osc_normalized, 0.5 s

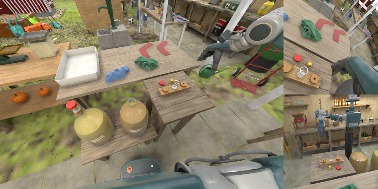R 492 -390 307, 0 0 -100, 100 0 0, 96, tips 15 -12 123, 21 106 124, 4 106 125, -13 107 122, -28 104 102. Base. Camera 128 -18 598, 60 -7 -79, -13 -99 -1

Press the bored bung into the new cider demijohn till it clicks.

[-0.006, 0.008, 0.006, 0.000, 0.000, 0.000, -1.00, 0.000, 0.000, 0.000, 0.000, 0.000, 0.000, 0.000, 0.000, 0.000, 0.000, 0.000, 0.000, 0.000, 0.000, 0.000, 0.007, -0.030, 0.021]
